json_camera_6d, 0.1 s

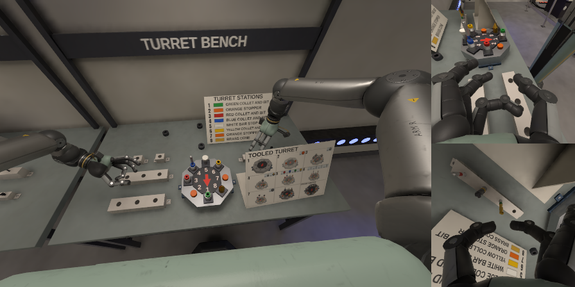R 258 -7 773, -4 67 74, -65 54 -53, 22, tips 0 -21 129, 23 103 129, 0 19 130, -23 101 131. L -361 136 606, 87 41 26, -18 76 -62, 36, tips 0 28 145, 23 -51 147, 0 -26 146, -23 22 97. Base. Head -5 50. Camera 751, 0 -64 -77
{"right": {"position": [0.258, -0.007, 0.773], "rotation": [0.756, 0.502, -0.421, -0.654, 0.544, -0.526], "gripper": 0.022, "thumb": [0.000, -0.021, 0.129], "index": [0.023, 0.103, 0.129], "middle": [0.000, 0.019, 0.130], "ring": [-0.023, 0.101, 0.131]}, "left": {"position": [-0.361, 0.136, 0.606], "rotation": [0.457, -0.495, -0.739, -0.175, 0.764, -0.621], "gripper": 0.036, "thumb": [0.000, 0.028, 0.145], "index": [0.023, -0.051, 0.147], "middle": [0.000, -0.026, 0.146], "ring": [-0.023, 0.022, 0.097]}, "base": [0.000, 0.000, 0.000], "head": [-0.086, 0.872]}

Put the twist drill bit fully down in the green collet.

{"right": {"position": [0.260, 0.004, 0.788], "rotation": [0.771, 0.493, -0.404, -0.636, 0.562, -0.528], "gripper": 0.022, "thumb": [0.000, -0.021, 0.129], "index": [0.023, 0.103, 0.129], "middle": [0.000, 0.019, 0.130], "ring": [-0.023, 0.103, 0.128]}, "left": {"position": [-0.361, 0.136, 0.606], "rotation": [0.458, -0.496, -0.738, -0.175, 0.764, -0.621], "gripper": 0.036, "thumb": [0.000, 0.028, 0.144], "index": [0.023, -0.051, 0.147], "middle": [0.000, -0.026, 0.146], "ring": [-0.023, 0.022, 0.097]}, "base": [0.000, 0.000, 0.000], "head": [-0.084, 0.872]}
